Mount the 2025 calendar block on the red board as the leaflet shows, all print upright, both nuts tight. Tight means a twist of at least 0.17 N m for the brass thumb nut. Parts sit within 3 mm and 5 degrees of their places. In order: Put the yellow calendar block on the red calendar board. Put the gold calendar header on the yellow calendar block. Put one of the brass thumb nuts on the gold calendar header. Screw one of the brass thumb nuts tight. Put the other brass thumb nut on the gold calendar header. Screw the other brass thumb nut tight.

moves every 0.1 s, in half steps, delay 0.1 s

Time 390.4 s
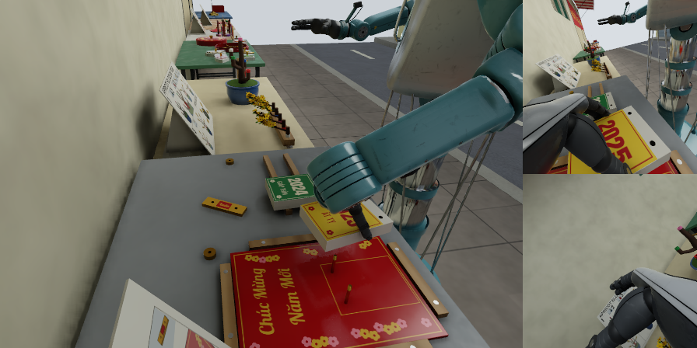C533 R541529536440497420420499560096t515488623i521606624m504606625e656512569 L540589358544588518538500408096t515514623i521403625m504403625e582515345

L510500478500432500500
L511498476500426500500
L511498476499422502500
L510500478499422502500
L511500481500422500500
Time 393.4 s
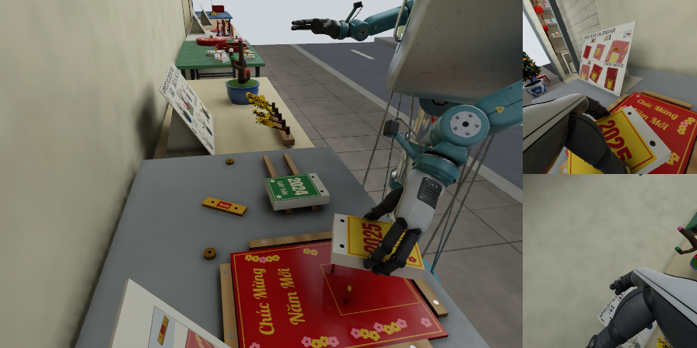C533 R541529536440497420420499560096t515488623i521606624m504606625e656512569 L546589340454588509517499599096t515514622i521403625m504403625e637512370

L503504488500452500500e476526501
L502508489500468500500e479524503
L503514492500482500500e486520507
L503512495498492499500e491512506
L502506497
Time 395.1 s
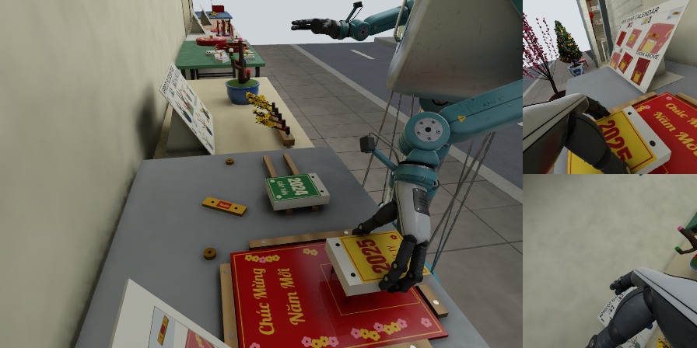C533 R541529535440497420420499560096t515488623i521606624m504606625e656512569 L546595336454589494484498599096t515514622i521403625m504403625e629521372

L500508500
L502508501
L502510501
L500510500
L500510500
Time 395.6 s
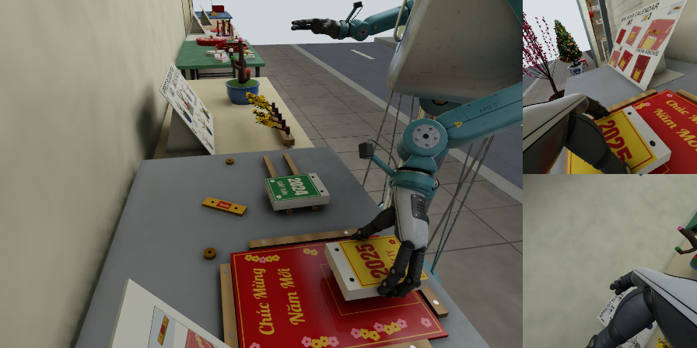C533 R541529535440497420420499560096t515488623i521606624m504606625e656512569 L546598336454589494484498599096t515514622i521403625m504403625e628523373

L500510500
L502510501
L502508501
L500508500
L499510502
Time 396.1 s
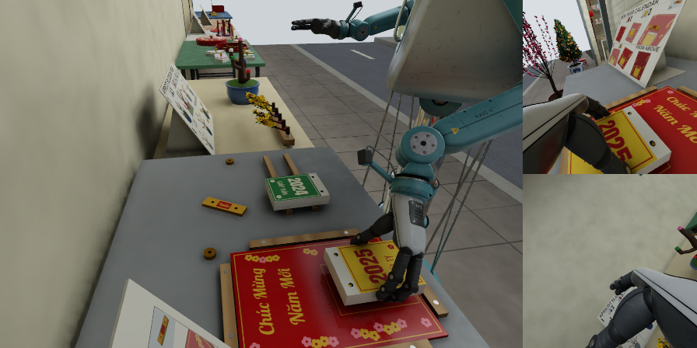C533 R541529535440497420420499560096t515488623i521606624m504606625e656512569 L546601336454589494484498599096t515514622i521403625m504403625e627524374

L500510500
L502510501
L500508500e496500495
L500508500
L501510498
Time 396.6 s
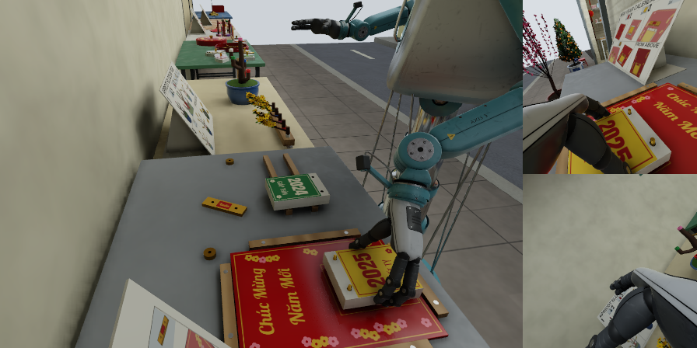C533 R541529536440497420420499560096t515488623i521606624m504606625e656512569 L546604336454589495484498599096t515514622i521403625m504403625e626525375

L500510500
L502510501t501460505i499529500m501516500
L502506501
L500498500
L500498500
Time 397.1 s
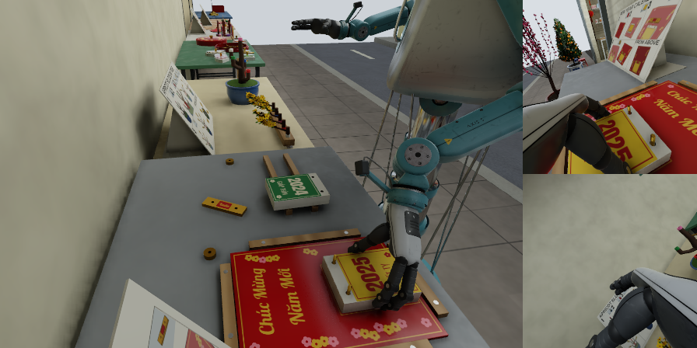C533 R541529536440497420420499560096t515488623i521606624m504606625e656512569 L546607336454589494484498599096t516514622i521403625m504403625e625526375

hold
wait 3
L503498499t501465505i499526500m500514499
Lt500484504i499512501m500506500
L503498499t500501500i500499500m500499500
L502494501
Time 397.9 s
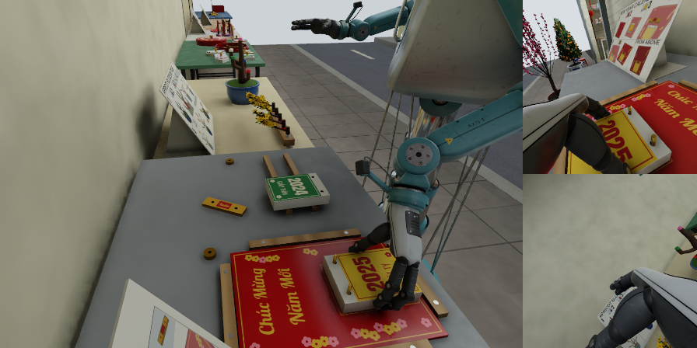C533 R541529535440497420420499560096t515488623i521606624m504606625e656512569 L546606336454589494484498599096t515515622i521403625m504402625e625526375

L506488502t500501499i500498500m500498500
L511482502t500502499i500498500m500498500
L515472503t500504498i500496500m500496500
L519464501t500508496i500487496m500488497e526468483
L522458503t497508495i500486494m500486495e526458472
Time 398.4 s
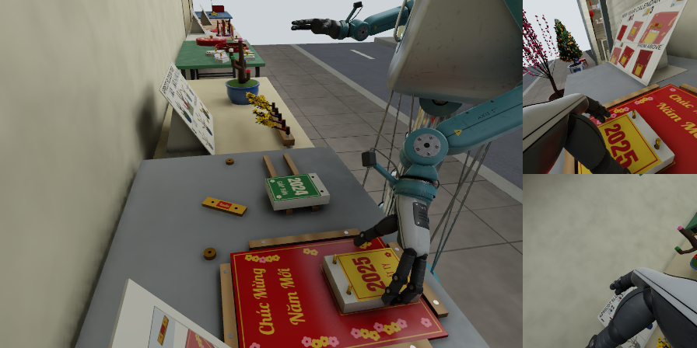C533 R541529536440497420420499560096t515488623i521606624m504606625e656512569 L549601336454589494484498599096t515518620i521398625m504398625e629524375

L522458503t500504497e527458477
L519464503
L516470501t504498501m500498499
Lt502499501
L503496499t501499501
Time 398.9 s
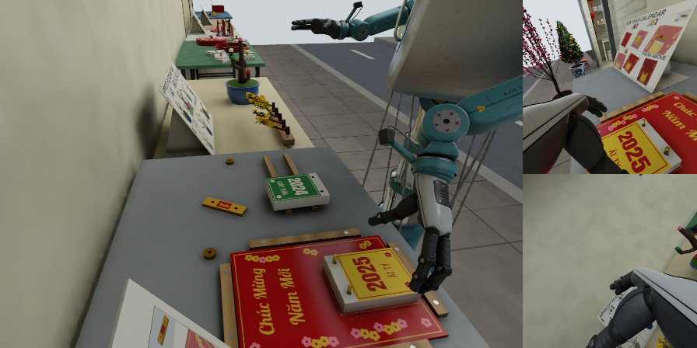C533 R541529536440497420420499560096t515488623i521606624m504606625e656512569 L554591337454589494484498599096t517523618i521385619m504385621e635514371

L500500500t500499500
Lt498498500
Lt498499500
Lt499499500i501501501m500501500
Lt499497502i502504503m501503501
Lt500494504i502508505m502506503
Lt500492504i502508504m502507504
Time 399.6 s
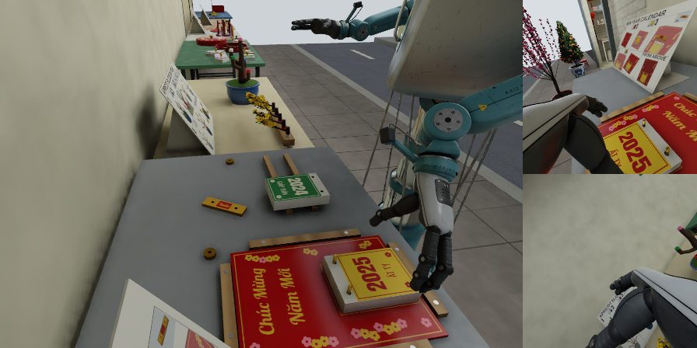C533 R541529535440497420420499560096t515488623i521606624m504606625e656512569 L554591337454589494484498599096t515520618i522386620m504386621e636514371

Lm501506504
hold
Lt500499501
hold
hold
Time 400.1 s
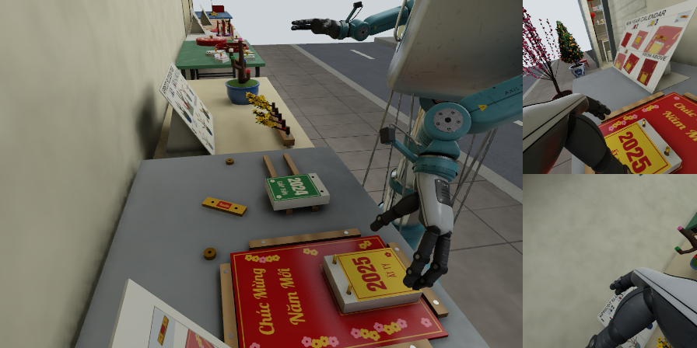C533 R541529536440497420420499560096t515488623i521606624m504606625e656512569 L554591337454589494484498599096t515512623i524394624m506393625e636514371

hold
hold
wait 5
L482500512t500494502i500504502m500502500
L462500528500502500500t500488502i500512502m500507500
L443502541501506496500t500485501i500515501m500512500e462532492
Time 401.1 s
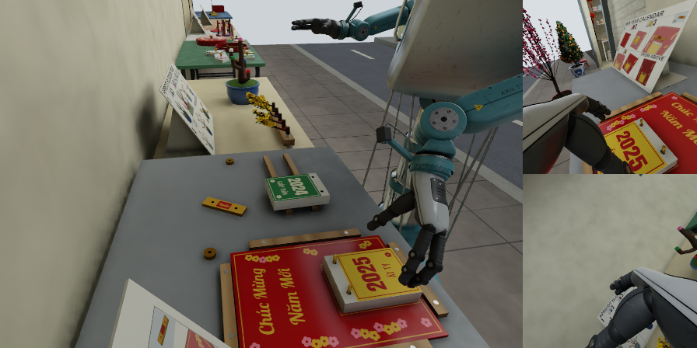C533 R541529535440497420420499560096t515488623i521606624m504606625e656512569 L552591339454589495484498599096t515510624i524396625m506395625e635515371

L431502550501510491500t500489500i500512500m500512500e446536480
L419502556501514488500t500492499i500509499m500512500e424530456
L415502559500516486500t500490500i500511500m500512500e408526450
L414502560501518484500t500487500i500512500m500512500e406532468
L413502562499518483500t500495500i500505500m500511500e406538490
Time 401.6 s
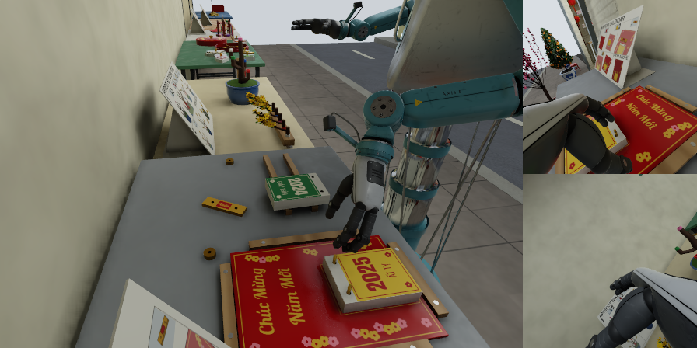C533 R541529535440497420420499560096t515488623i521606624m504606625e656512569 L532592353463593499495499600061t515491625i524417625m506414625e618523364

L413500562499520483500t500497500i500504500m500505500e402538502
L411500561499520483500t500497500m500504500e400534510
L411502561498520482500e396530515
L413502562498520482500t500498500i500502500m500502500e395524524
L413502562498520482500t500491499i500505500m500505499e397520532
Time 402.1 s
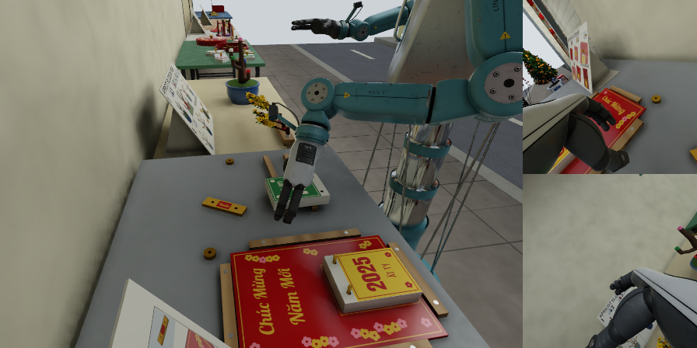C533 R541529535440497420420499560096t515488623i521606624m504606625e656512569 L509593370479598503513499599046t515484625i524423626m506423626e592533365

L413500562497520483500t500499500i500500499m501500500e398514540
L414502563496520485500i500499500e401508547
L416504561494518487500i500497500m500498500e405502552
L422512556496516488500
L434524548497512491500
